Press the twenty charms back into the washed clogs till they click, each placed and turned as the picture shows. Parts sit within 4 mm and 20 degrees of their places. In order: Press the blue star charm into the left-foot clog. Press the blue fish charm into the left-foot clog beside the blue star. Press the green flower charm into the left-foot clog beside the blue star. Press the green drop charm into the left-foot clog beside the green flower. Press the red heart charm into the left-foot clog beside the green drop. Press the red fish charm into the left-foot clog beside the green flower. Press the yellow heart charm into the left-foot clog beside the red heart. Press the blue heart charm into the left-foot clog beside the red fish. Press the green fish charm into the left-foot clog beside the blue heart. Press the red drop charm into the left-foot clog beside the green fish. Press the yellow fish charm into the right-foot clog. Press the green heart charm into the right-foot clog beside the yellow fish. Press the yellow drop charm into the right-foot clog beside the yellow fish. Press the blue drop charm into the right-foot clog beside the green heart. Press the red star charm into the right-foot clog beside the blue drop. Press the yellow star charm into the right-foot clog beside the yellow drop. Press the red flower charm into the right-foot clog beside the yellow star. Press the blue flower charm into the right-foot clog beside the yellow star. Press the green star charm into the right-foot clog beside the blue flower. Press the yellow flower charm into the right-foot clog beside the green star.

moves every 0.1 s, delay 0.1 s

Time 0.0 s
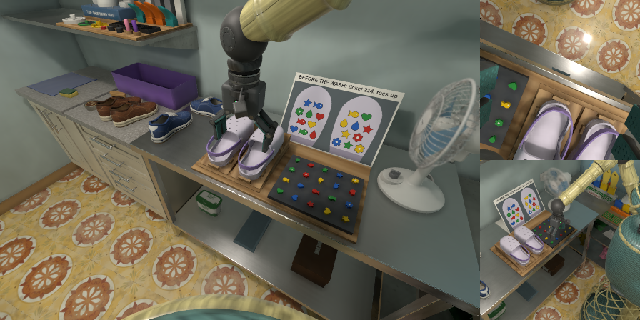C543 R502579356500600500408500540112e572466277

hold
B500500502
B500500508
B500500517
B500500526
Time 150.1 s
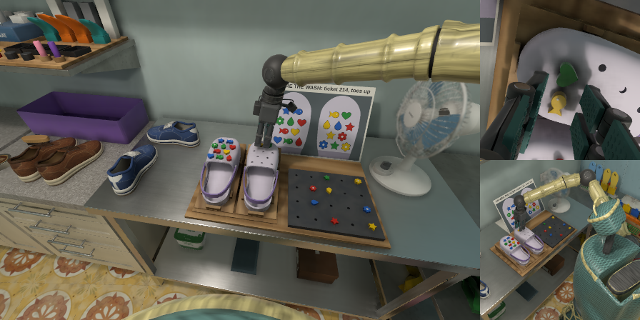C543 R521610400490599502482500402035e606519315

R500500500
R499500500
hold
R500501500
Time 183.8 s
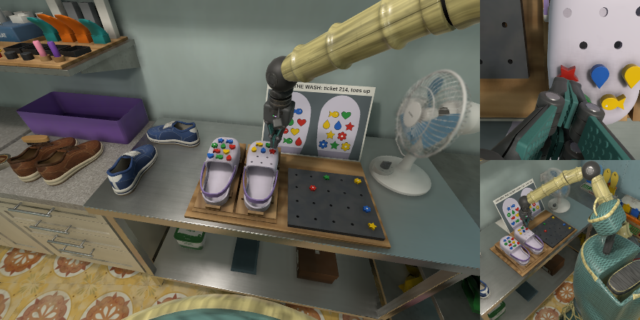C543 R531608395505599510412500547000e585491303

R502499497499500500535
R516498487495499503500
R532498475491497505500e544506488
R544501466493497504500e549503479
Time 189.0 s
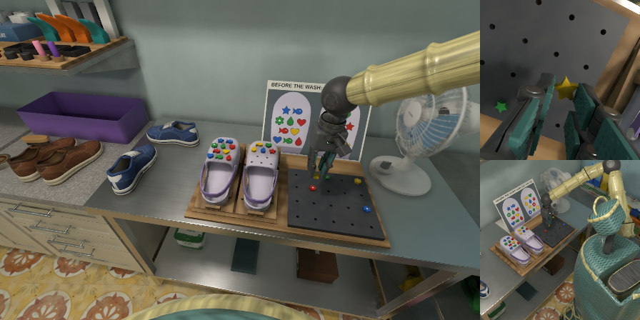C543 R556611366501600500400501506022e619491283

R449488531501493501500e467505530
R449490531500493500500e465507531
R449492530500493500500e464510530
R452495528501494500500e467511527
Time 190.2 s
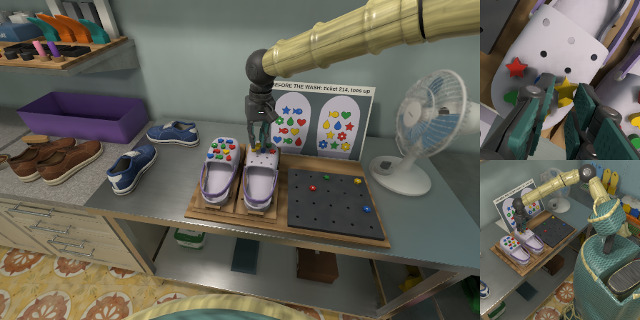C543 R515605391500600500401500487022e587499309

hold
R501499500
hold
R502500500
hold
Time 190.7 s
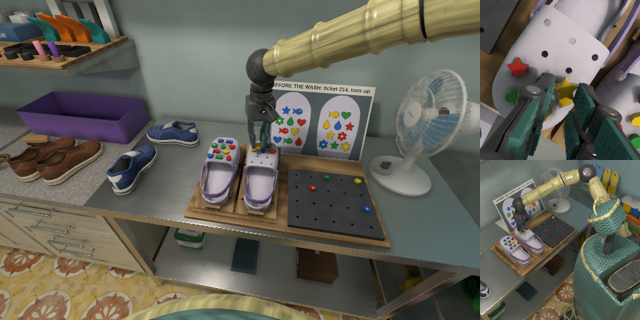C543 R515605391500600500401500487022e588499309

hold
R499505495
R499510492
R499511494500499500500e502504503
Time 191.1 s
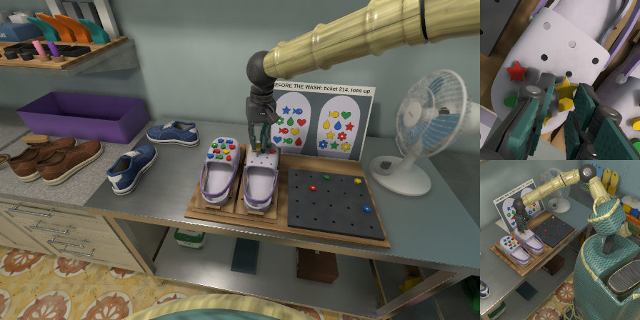C543 R515607390500600500401500487022e588499309

R499510498e502506504
R500510500e500505504
R500507500e499503503
R499503499e499502502
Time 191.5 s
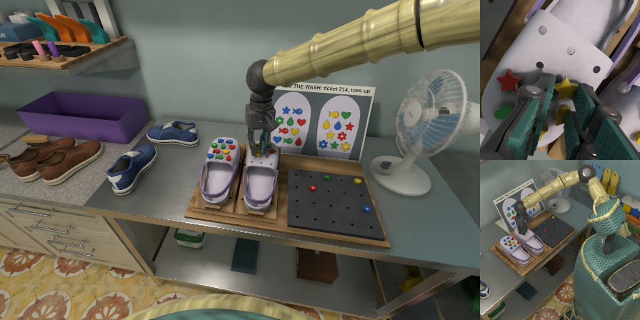C543 R515611389500600500401500486022e588500310

hold
R500501500
hold
R500500500500500500513
hold
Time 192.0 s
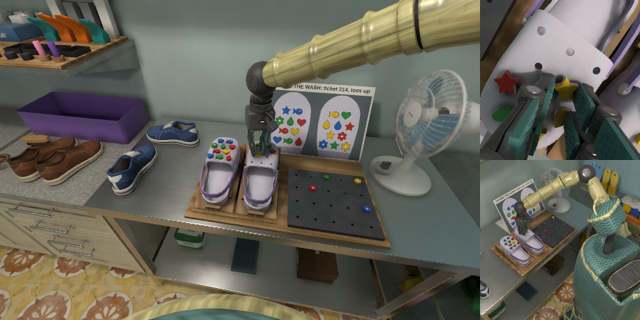C543 R515612389500600500401500486022e588501310

hold
hold
R500500501501500500500
R499497503506500501500
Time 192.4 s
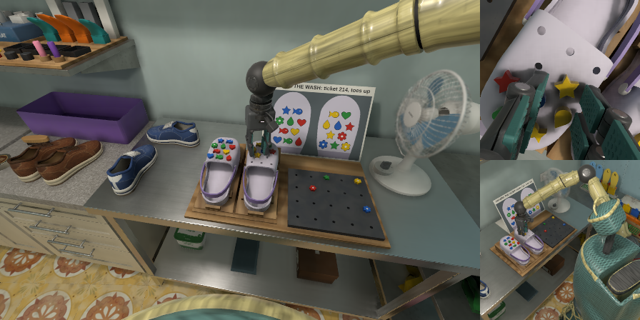C543 R515611389500600501401500486035e588501310

R498494505510500502500
R498495503508500501500
hold
hold
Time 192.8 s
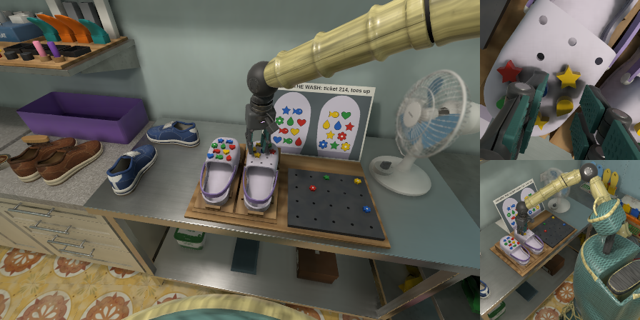C543 R515610391499599511401500486035e588497308

R500500500
R500499499500500500465
hold
hold
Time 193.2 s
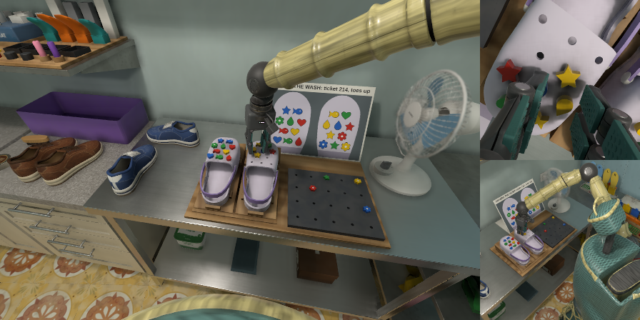C543 R515610391499599511401500486034e588496307

hold
R500501500
R500506500
R499512501
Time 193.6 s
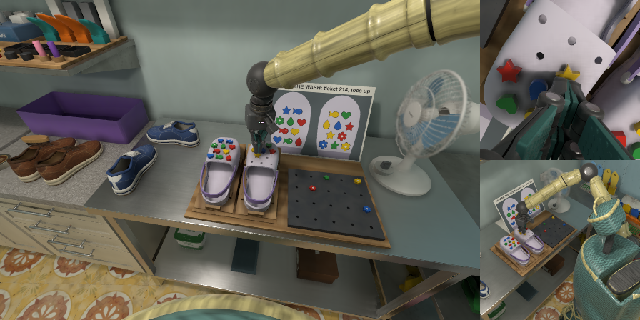C543 R515610391499599511401500486000e588497308

R499514501
R499514500
R499503501e502502501
R499491501e504498496
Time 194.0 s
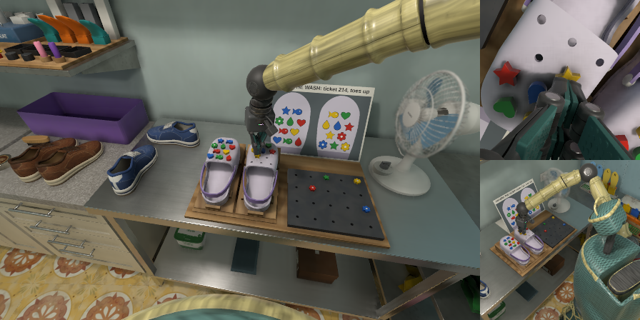C542 R515612391499599511401500486000e587497309

R499488500
hold
hold
R501501501
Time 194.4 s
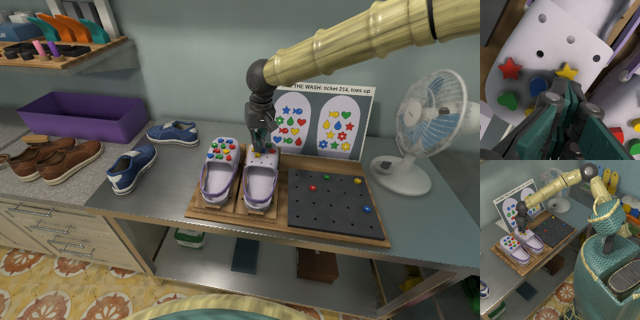C543 R514608391499599511401500486000e588496307

hold
hold
R499498499
hold
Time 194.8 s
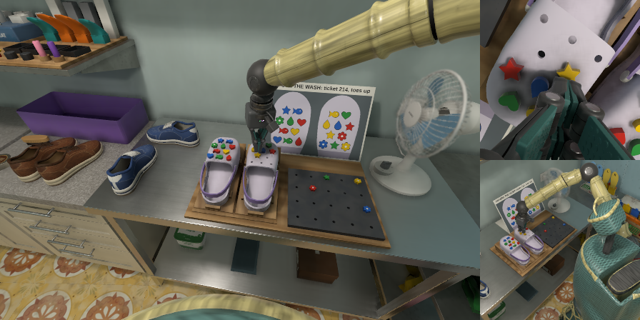C543 R515608391499599511401500486000e588496307

R499500500
hold
hold
R519496494494499499535
R540492488489497498500e531508494
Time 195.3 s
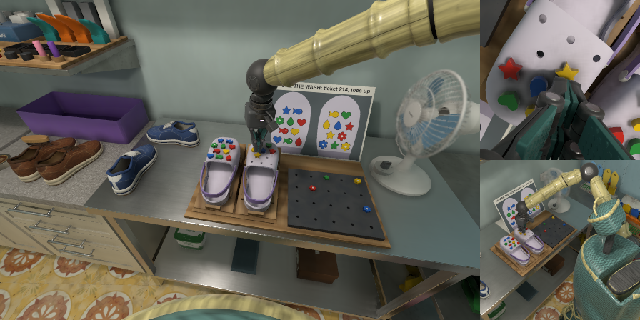C543 R515608390499599510401500486000e590496306

R553494485492496499500e541506486
R558500484496496500500e544502479
R558507483499496500500e544503478
R556516484500496499500e542507479
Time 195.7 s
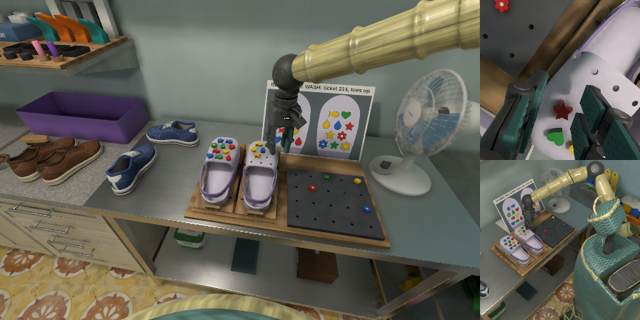C543 R535606385500600500402500481035e604498301

R552527486500496499500
R546536488499496500500
R533541490499496500500e522518499
R521542493500496499500e515519505
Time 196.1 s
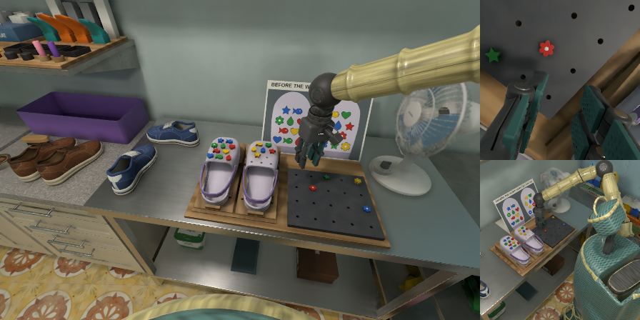C543 R559620378499600500403499474035e622505294

R511535496500497499500
R504525499
R500513499
R499504500
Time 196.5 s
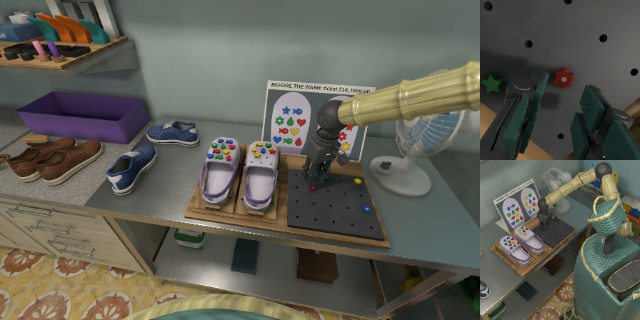C543 R564633376500600500404500471035e624510296

hold
R500499500500499500500
hold
hold
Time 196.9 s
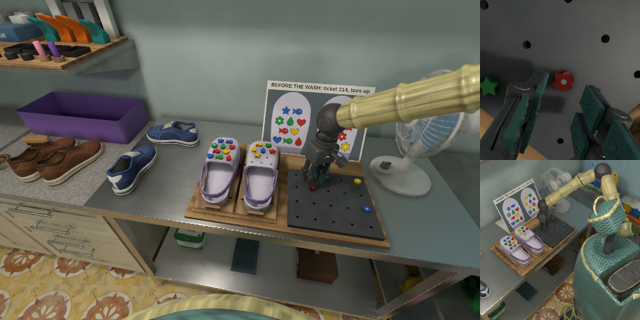C543 R564634376500600500405500470035e624510297

R499509501
R499518501500499500500e500511508
R500518500
R500512500
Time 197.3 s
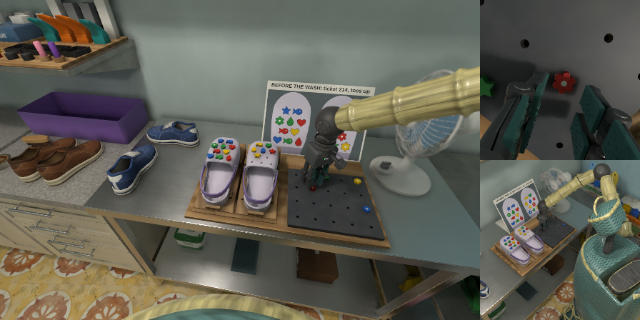C543 R564638377500600500405500470035e624512299

hold
hold
R500500500
hold
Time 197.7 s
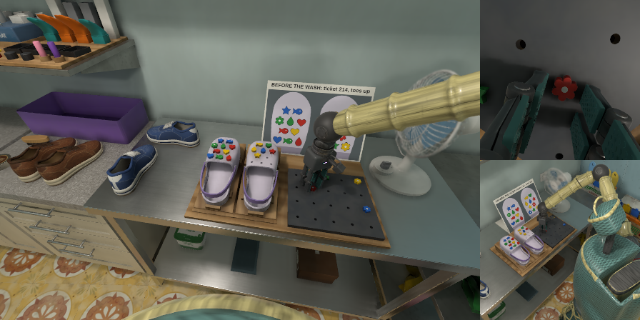C543 R564641376500600500405500469035e624514300

hold
hold
R499499500500500500482
hold
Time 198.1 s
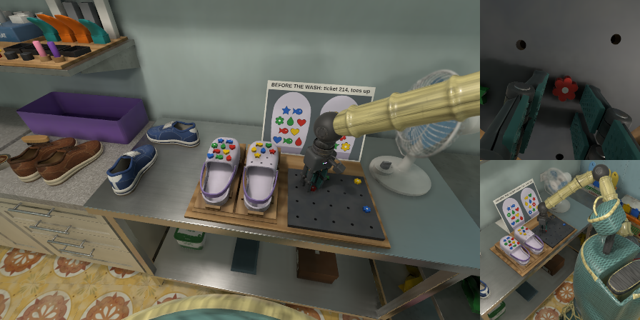C543 R564641376500600500405500469035e624514300

R500500500
hold
R500500500500500500494
hold
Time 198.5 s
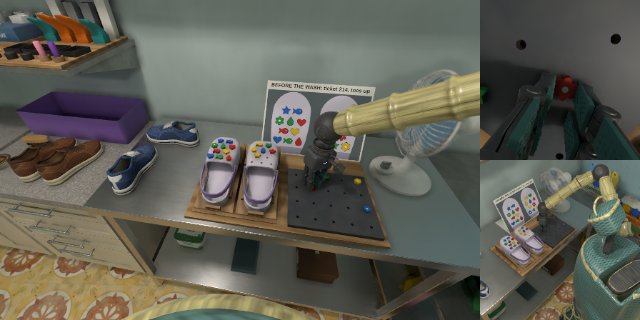C543 R564641376500600500405500469021e624514300

R500493500
R500481500
R496468501500503500500e500486489
R489459503500508500500e494480489
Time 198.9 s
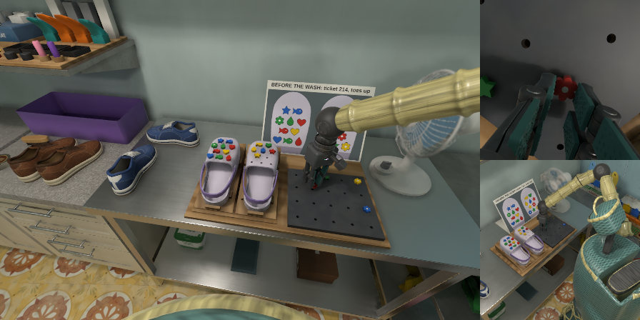C543 R564635376500600500405500470021e624511298

R479455507500512500500e484476494
R468454511500515500500e474476500
R458458515500516500500e466478506
R453465516500516500500e460482511
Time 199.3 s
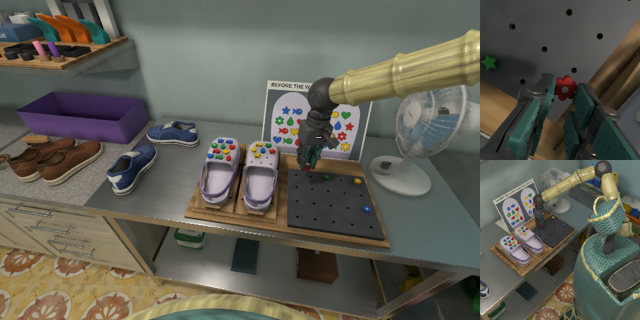C543 R553616380500600500401500489021e617502295

R451474517500515500500e458486514
R452482516500514500500e459491516
R458490514500512500500e465496514
R467497511500509501500
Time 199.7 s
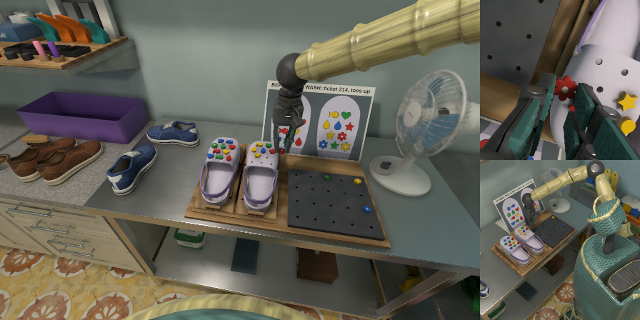C543 R532605387501600500401501511021e599495301

R480500507500505501500
R492500502
R499500500
R501500500501500500500
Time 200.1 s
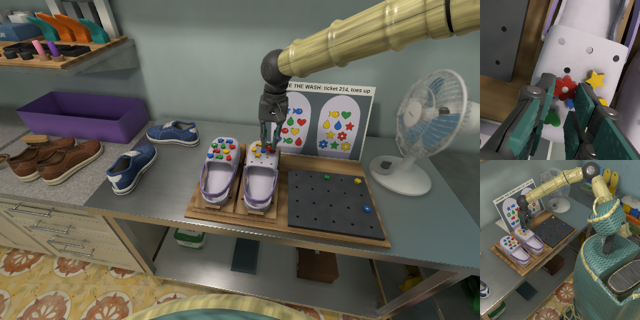C543 R525605390500600500402500518021e591495305

hold
hold
hold
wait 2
R501500500
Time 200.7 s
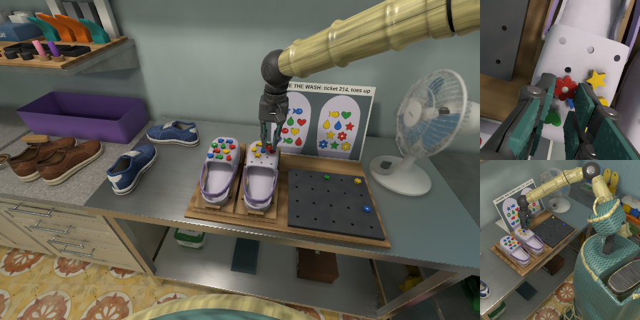C543 R525605390500600500402500518021e591495305

hold
hold
hold
R498504496
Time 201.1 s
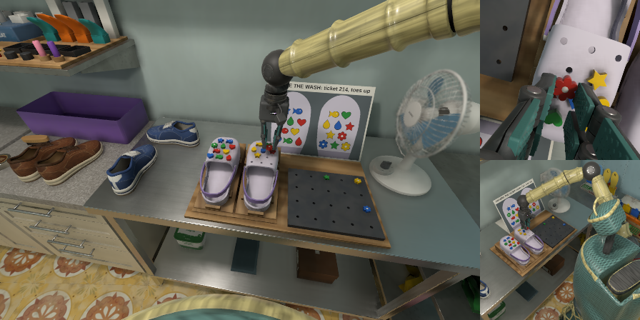C543 R525605390500600500402500518021e591495305

R496509493
R497511495
R499511498
R500510499
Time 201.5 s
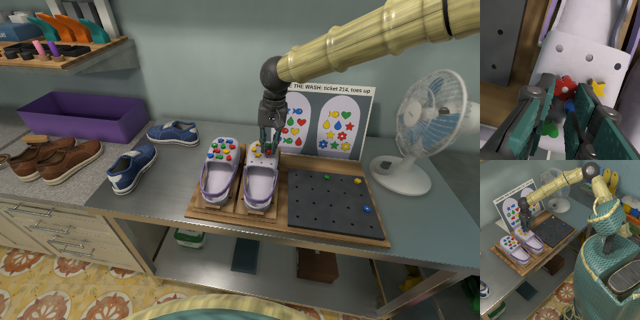C543 R524609388500600500402500518021e590495305

R500507500
R499503500
R499501500500500500500
hold
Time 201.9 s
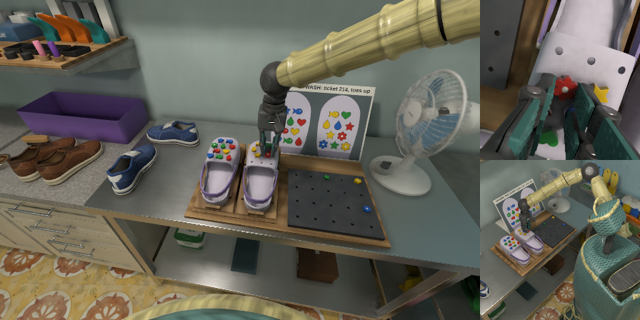C543 R524611388500600500402500518021e590496306

hold
R500500500500500500514
hold
hold
hold
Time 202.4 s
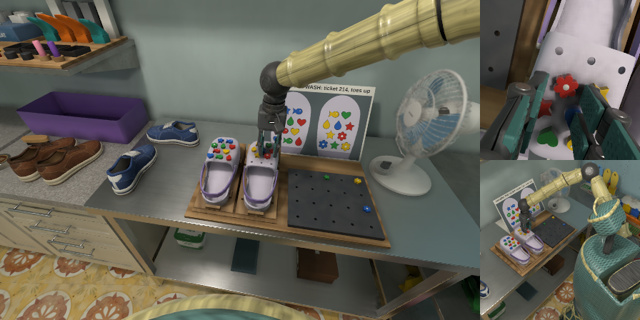C543 R524611388500600500402500518035e590496306

R500499502503500500500
R500495504509500499500e497488491
R501494503510500498500e495486490
Re496491494
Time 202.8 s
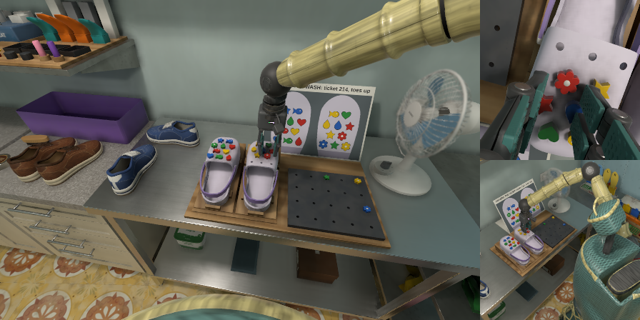C543 R524611389500600506402499518035e589494304

hold
R500501501
hold
hold
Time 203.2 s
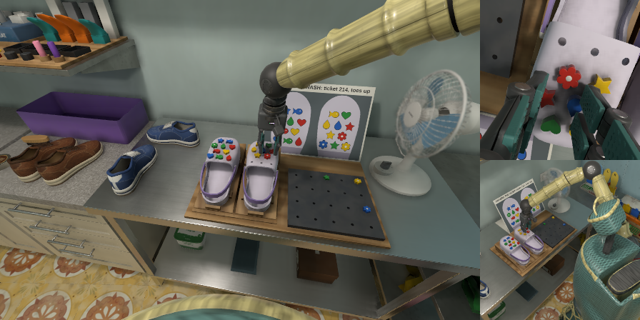C543 R525610389502599511402500518035e588492303

hold
R499500500
hold
hold
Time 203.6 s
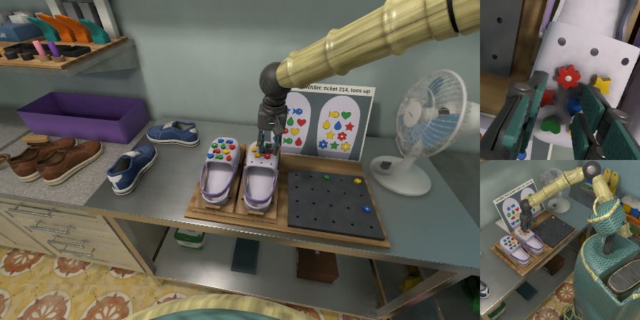C543 R524610389502599511402500518035e588492303

hold
R500500500500500500465
hold
hold
hold
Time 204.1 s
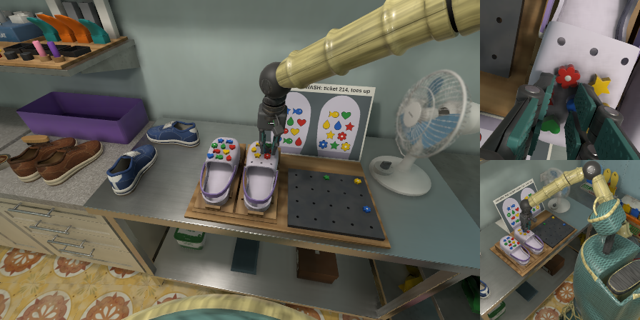C543 R524610389502599511402500518000e588492303

hold
hold
R499503499
R499509499
R499513500
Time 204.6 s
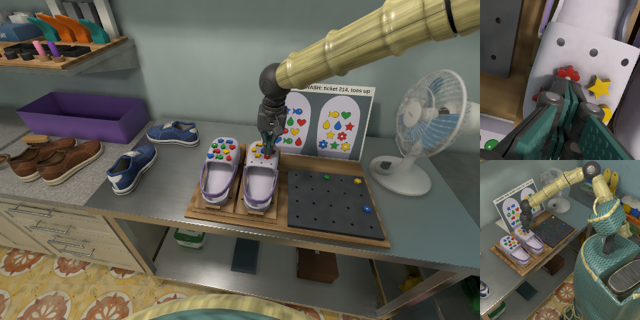C543 R524611389502599511402500518000e588492304

R499515500
R499510500
R499496500e502498497
R499489500e503495494
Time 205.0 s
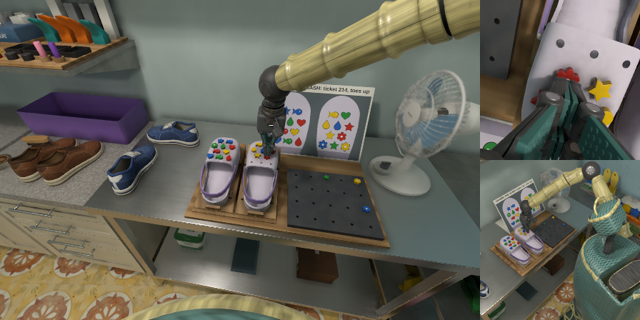C543 R524612389502600510402500518000e587493304

R500489499e501495495
R500495499e500498498
hold
hold
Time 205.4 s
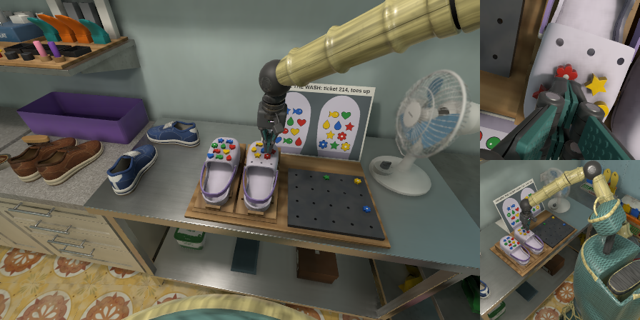C543 R524608389502599511402500518000e588491303

hold
R519498490495501501535
R539498482489502502500e537508492
R551501478491503502500e544506485
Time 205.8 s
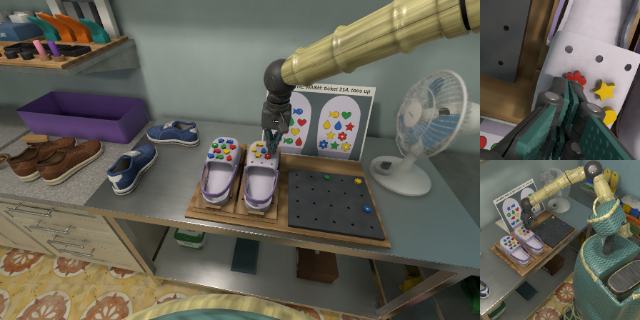C543 R530608386501600505402500519006e591491301

R555505477497503501500e541500477
R554508476500503499500e538498473
R553511476500503499500e536500474
R554515477499503500500e534501475
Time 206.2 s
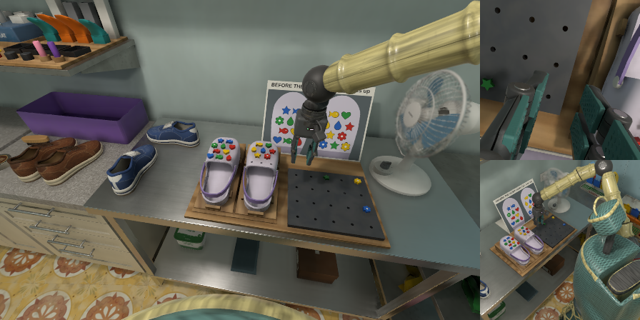C543 R555612375500600501403500524035e613492290

R554517478499504500500e533503475
R553518477500504499500e533505476
R551520476500503499500e531507476
R550522477499503500500e529508478
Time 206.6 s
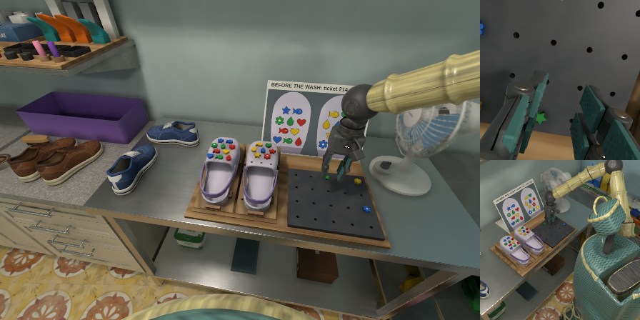C543 R579620365500600501404500529035e628495279

R550524479499503500500e527510479
R545523481500503499500e523510483
R538522483500503499500e520510486
R529518487e515508490
